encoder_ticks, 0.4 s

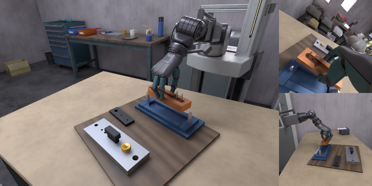R joints -17 99 88 -14 -64 23, 701 169 137, 1 0 -100, 100 -7 1, 43, tips 15 17 122, 24 75 123, 7 76 123, -8 28 65, -17 31 57. Torso joints 687. Base. Camera 1094 479 407, -58 -66 -48, -74 67 -3
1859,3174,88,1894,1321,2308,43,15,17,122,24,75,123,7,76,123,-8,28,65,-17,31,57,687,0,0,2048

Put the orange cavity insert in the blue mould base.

1880,3123,49,1932,1382,2246,29,18,48,112,23,59,120,6,59,118,-8,28,64,-17,31,58,687,0,0,2048
